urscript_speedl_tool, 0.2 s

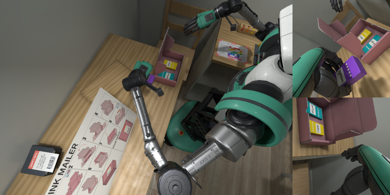R 305 601 679, -22 90 39, -90 -3 -43, 96, tips 15 -13 123, 21 105 124, 4 107 125, -13 107 121, -28 104 103. L 5 592 354, -11 97 22, -44 15 -89, 41, tips 15 -18 125, 21 -73 126, 4 -73 125, -12 -74 122, -27 -70 110. Base. Camera 1570, 2 93 37, 100 -2 0

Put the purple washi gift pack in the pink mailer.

speedl(in_tool([0.000, 0.000, 0.000, 0.00, 0.00, 0.00]), a=5) # right
rq_move(0) # right
set_thumb([0.000, 0.000, 0.000]) # right
set_index([0.000, 0.000, 0.000]) # right
set_middle([0.000, 0.000, 0.000]) # right
set_ring([0.000, 0.000, 0.000]) # right
set_little([0.000, 0.000, 0.000]) # right
speedl(in_tool([0.202, -0.032, -0.132, -0.46, 0.23, 0.00]), a=5) # left
rq_move(187) # left
set_thumb([0.000, 0.000, 0.000]) # left
set_index([0.000, 0.000, 0.000]) # left
set_middle([0.000, 0.000, 0.000]) # left
set_ring([0.000, 0.000, 0.000]) # left
set_little([0.000, 0.000, 0.000]) # left
set_base([0.000, 0.000, 0.00])
